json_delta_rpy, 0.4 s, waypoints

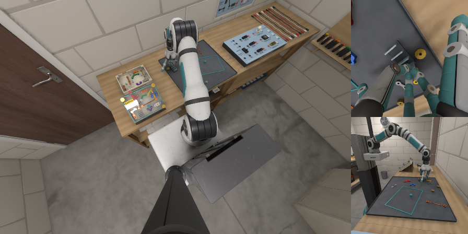R 698 -224 39, 0 0 -100, 100 -1 0, 1, tips 0 -9 147, 111 -36 131, 6 6 149, -6 6 149, -111 -36 131. Base. Camera -8 157 825, 31 -19 -93, -51 -86 0

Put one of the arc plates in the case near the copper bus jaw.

{"arm": {"position": {"x": -3.6, "y": 31.5, "z": 35.4}, "rotation": {"roll": -0.2, "pitch": 0.6, "yaw": 0.0}, "grip": 0.03, "thumb": {"thumb_x": 0.0, "thumb_y": 19.1, "thumb_z": -12.7}, "index": {"index_x": -9.2, "index_y": 3.0, "index_z": 7.9}, "middle": {"middle_x": -12.1, "middle_y": -14.8, "middle_z": -14.3}, "ring": {"ring_x": 12.1, "ring_y": -14.9, "ring_z": -14.3}, "little": {"little_x": 9.9, "little_y": 3.1, "little_z": 8.1}}, "base": {"forward": 0.0, "left": -0.2, "turn_left": 0.0}}
